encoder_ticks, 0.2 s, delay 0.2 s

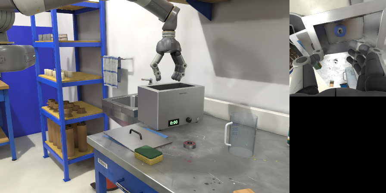R joints 20 73 69 69 142 -93 -112, 732 135 1028, -1 -1 -100, 100 4 -1, 66, tips 0 -46 176, 30 43 178, 0 44 178, -30 43 178. Torso joints 891. Camera 332 -925 1179, 26 94 -22, 96 -26 0
2281,2881,2831,2828,3663,985,774,66,0,-46,176,30,43,178,0,44,178,-30,43,178,891

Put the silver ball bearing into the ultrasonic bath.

2421,2910,2870,2906,3598,999,636,66,0,-46,175,30,43,178,0,43,178,-30,43,178,891
